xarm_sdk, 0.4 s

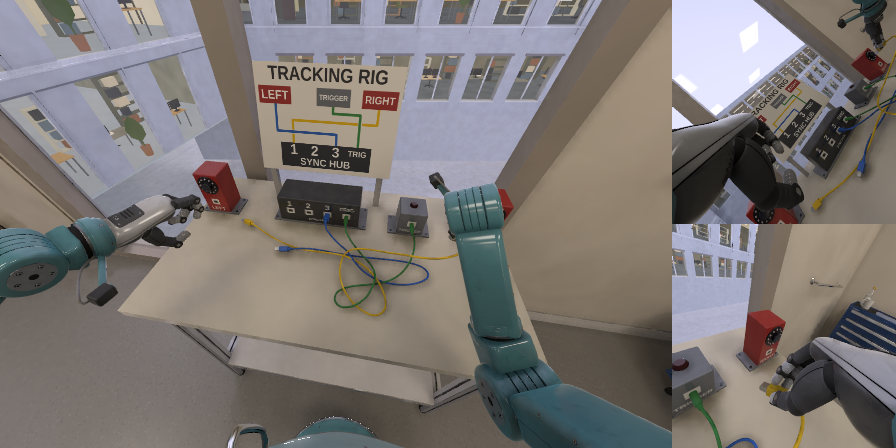R 495 -284 160, 37 8 -93, 20 -98 0, 9, tips 13 34 124, 24 56 124, 6 59 125. L 467 291 218, 52 -24 -82, -66 50 -56, 16, tips 17 -25 107, 17 -68 108, 6 -43 74. Base. Head 0 46. Camera 130 0 571, 70 0 -72, 0 -100 0
right.set_servo_cartesian([494.7, -283.9, 159.8, -179.8, -22.3, 11.7])
right.set_gripper_position(75)
right.move_thumb(13.3, 34.1, 124.4)
right.move_index(24.0, 55.8, 124.5)
right.move_middle(5.7, 59.4, 124.6)
left.set_servo_cartesian([467.2, 291.2, 217.6, -145.5, 5.8, -122.9])
left.set_gripper_position(141)
left.move_thumb(17.0, -25.0, 106.6)
left.move_index(17.4, -68.4, 107.5)
left.move_middle(6.5, -43.5, 74.4)
base.move(0.0, 0.0, 0.0)
head.move(0.1, 46.0)

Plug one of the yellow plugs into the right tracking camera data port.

right.set_servo_cartesian([494.1, -299.6, 152.0, -182.2, -23.4, 11.7])
right.set_gripper_position(0)
right.move_thumb(11.6, 49.3, 119.2)
right.move_index(23.1, 52.1, 123.0)
right.move_middle(5.6, 51.1, 120.7)
left.set_servo_cartesian([467.2, 291.1, 217.7, -145.5, 5.8, -122.9])
left.set_gripper_position(144)
left.move_thumb(17.0, -25.2, 106.6)
left.move_middle(6.5, -43.6, 73.7)
